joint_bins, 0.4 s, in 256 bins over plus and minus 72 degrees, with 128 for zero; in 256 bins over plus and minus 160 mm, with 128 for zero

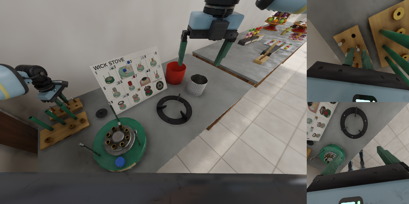R joints 142 30 -93 89 -66 101 -119, 499 -146 373, 0 0 -100, 0 -100 0, 110. L joints 119 57 -115 63 -78 71 -86, 560 528 76, 1 1 -100, -100 0 -1, 23. Torso joints 421. Base. Camera 183 0 544, 64 0 -77, 1 -100 0

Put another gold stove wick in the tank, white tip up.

128 128 128 128 128 128 128 255 124 127 128 126 128 125 128 53 128 128 128 128
